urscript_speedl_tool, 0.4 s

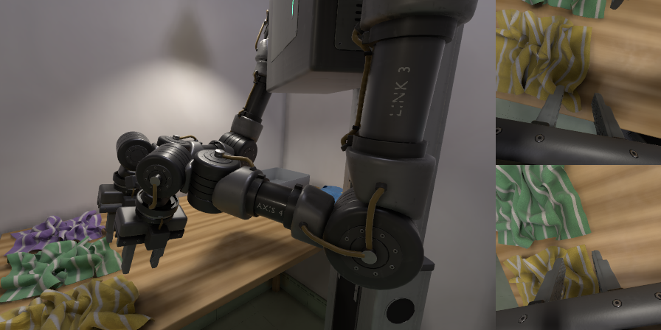R -291 285 527, -24 97 3, 78 17 60, 39. L -199 284 417, -34 93 16, 77 17 62, 41. Base. Camera 391, 0 21 98, 100 -2 0

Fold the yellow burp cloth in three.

speedl(in_tool([-0.021, -0.006, 0.065, -0.09, -0.11, -0.03]), a=5) # right
rq_move(171) # right
speedl(in_tool([-0.061, 0.013, 0.047, -0.10, -0.17, -0.29]), a=5) # left
rq_move(168) # left
set_base([0.000, 0.000, 0.000])
